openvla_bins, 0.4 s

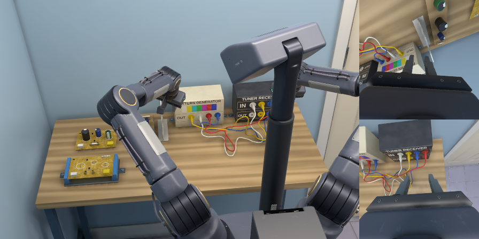R 375 -69 1655, 0 35 94, 100 -7 3, 50. L -37 -50 1721, 0 39 92, -92 -37 16, 28. Base. Camera 1165, -4 -79 -61

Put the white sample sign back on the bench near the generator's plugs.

128 128 128 128 128 128 116 104 128 138 128 96 53 65 128 128 128
